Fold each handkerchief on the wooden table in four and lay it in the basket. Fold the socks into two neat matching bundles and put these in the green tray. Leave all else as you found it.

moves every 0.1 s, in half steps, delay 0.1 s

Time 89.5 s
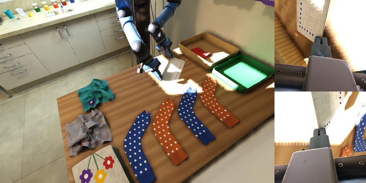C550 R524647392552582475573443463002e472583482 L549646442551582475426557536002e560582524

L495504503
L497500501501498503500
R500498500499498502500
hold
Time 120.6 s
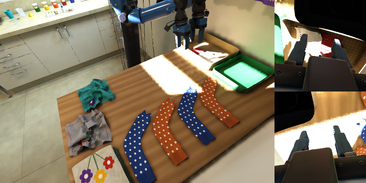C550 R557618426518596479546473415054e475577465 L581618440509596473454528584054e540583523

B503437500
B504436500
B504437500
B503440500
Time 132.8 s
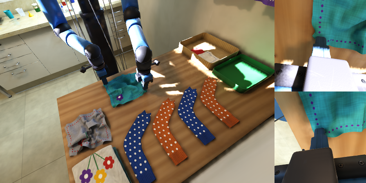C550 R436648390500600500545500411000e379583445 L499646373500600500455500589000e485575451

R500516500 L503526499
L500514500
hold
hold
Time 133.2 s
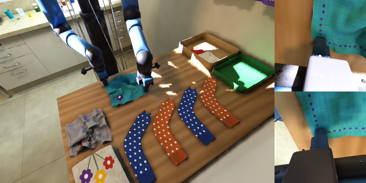C550 R436650390500600500545500411000e379583445 L500650373500600500455500589000e486574449

R497502501 L504502499
R495502503 L508502496
R492502506 L510502491
R490502505 L512502489
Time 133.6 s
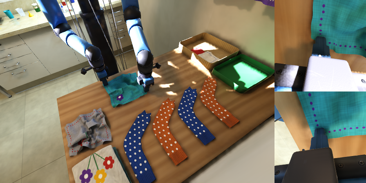C550 R436650390500600500545500411000e379583445 L501650372500600500455500589000e486574449

R490502505 L515502488
R490502505 L515502488
R490502505 L513502487
R490502505 L512502489
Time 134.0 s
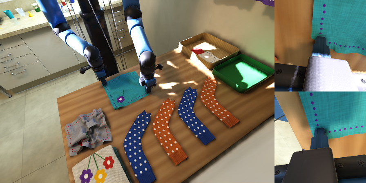C550 R434650391500600500545500411000e377583447 L503650370500600500455500589000e488572446

R492502504 L511502491
R492502504 L511502493
hold
L503502497
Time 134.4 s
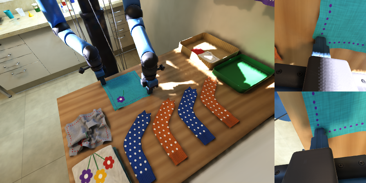C550 R432650392500600500545500411000e376583448 L505650368500600500455500589000e489570443

hold
hold
R500486500 L500486500
R501470498500500500540 L499470504500500500540
R504460493500500500540 L494460511500500500540
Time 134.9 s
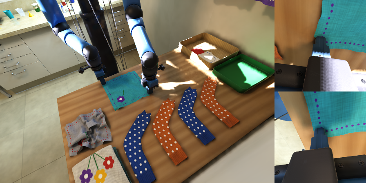C550 R432649392500600500545500411000e376583448 L506649368500600500455500589000e489571443

R509458486500500500540 L491458520500500500540
R519462468500500500540 L483464537500500500540
R526472454500500500540 L475472549500500500540
R529482444499500502540 L471484556500500500540
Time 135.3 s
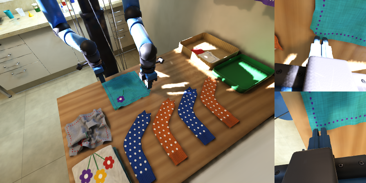C550 R435640388501600500545500411012e379583445 L503640373500600500455500589012e487574451

R531490441499500502528 L471492560500500500528
R530500443 L471502560
R528506448 L471508554502502501500
R522510459500502500500 L477512543
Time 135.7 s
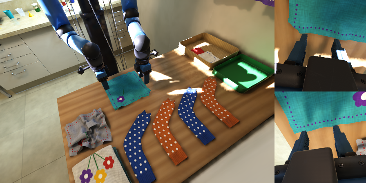C550 R441638375500600500545500411054e388582435 L497638385500600499455501589054e483580464

R515510469 L483510530
R508506484 L490506518
hold
hold
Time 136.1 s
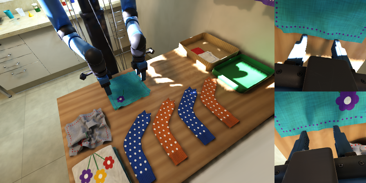C550 R445640369499600500544501410054e393581429 L493640392500600500456500590054e481581471

hold
R500512500 L501512498
R503524499 L499524497
R503530499 L497532497
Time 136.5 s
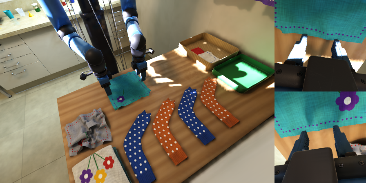C550 R445641369500600500544500410054e393581429 L493641392500600500456500590054e481581471

R503532499 L497534495
R503532499 L497532495
R503526499 L497526497
R500514500 L498514499
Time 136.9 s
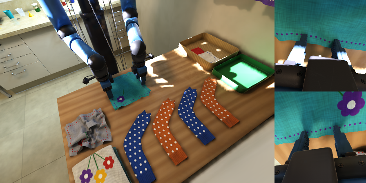C550 R445649368499600500544500410054e394581428 L493649391500600500456500590054e481581470

hold
hold
R500502500500500500494 L500502500500500500494
hold
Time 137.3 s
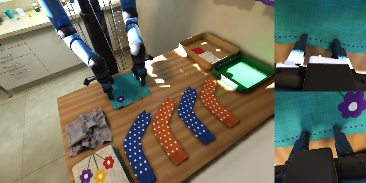C550 R446650368500600500544500410054e394581428 L492650391500600500456500590054e481581469

hold
hold
hold
hold
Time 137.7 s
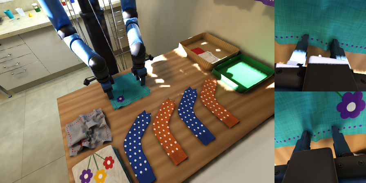C550 R446650368500600500544500410048e394581428 L492650391500600500456500590048e481581469

R500502500500500500495 L500502500500500500495
hold
R500502500500500500495 L500502500500500500495
hold
